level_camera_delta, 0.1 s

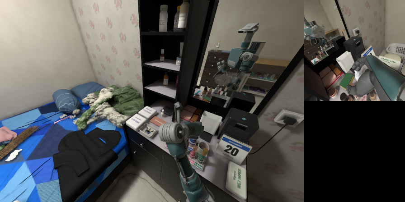R 204 409 385, 15 60 79, 98 0 -18, 51, tips 15 14 124, 24 79 125, 6 80 125, -10 40 66, -21 39 59. Base. Head -15 34. Camera 886, 0 56 83, 100 0 0

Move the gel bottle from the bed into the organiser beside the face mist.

R500500500500500500502t500498500i500504501m500501500r500500501l500500500 B500500500
